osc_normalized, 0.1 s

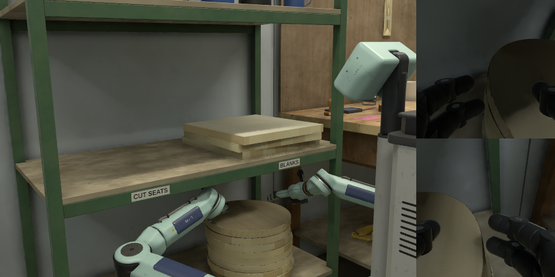R 723 -424 565, 87 -14 -48, -24 -96 -15, 58, tips 0 -68 176, 15 12 175, -15 12 174. L 773 -50 564, 77 -42 -48, -40 -90 15, 64, tips 0 69 176, 15 -23 178, -15 -12 174. Camera -539 779 1162, 82 -53 -19, -55 -84 -3

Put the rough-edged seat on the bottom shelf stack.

[-0.048, 0.086, 0.004, 0.004, 0.005, 0.018, 0.24, 0.000, 0.000, 0.000, 0.000, 0.000, 0.000, 0.000, 0.000, 0.000, -0.078, 0.082, 0.005, 0.004, 0.005, 0.021, 0.17, 0.000, 0.000, 0.000, 0.000, 0.000, 0.000, 0.000, 0.000, 0.000]
